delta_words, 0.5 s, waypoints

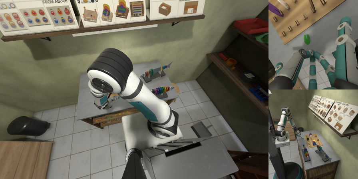R -242 794 323, -8 93 37, 21 38 -90, 0, tips 0 -7 146, 104 -34 137, 6 6 147, -7 6 147, -106 -34 135. Base. Head -14 59. Camera 896, 0 86 51, 100 0 0

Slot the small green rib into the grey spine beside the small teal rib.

R left 33 down 55 away 60 tipnear 21 cw 20 tipright 1 open 51t500473501i509497492m514522499r487522499l493498493 B500500500
